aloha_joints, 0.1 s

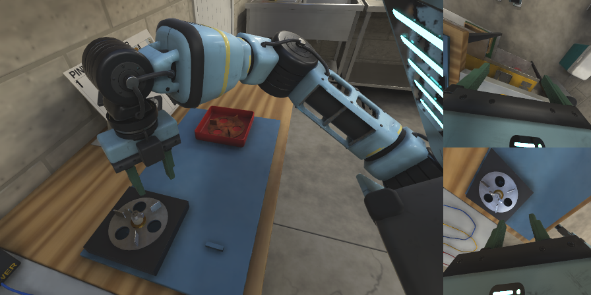R joints 158 30 -103 75 -64 100 91, 579 -201 185, 1 1 -100, -72 -69 -1, 50. L joints 137 42 -65 114 -67 115 -101, 422 192 167, 0 0 -100, 0 100 0, 110. Torso joints 270. Base. Camera 414 64 510, 10 -74 -67, -99 -10 -4
[2.400, 0.736, -1.140, 1.990, -1.163, 2.011, -1.759, 1.00, 2.760, 0.524, -1.804, 1.314, -1.110, 1.746, 1.584, 0.45, 0.270, 0.000, 0.000, 0.000]

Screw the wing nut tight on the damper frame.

done
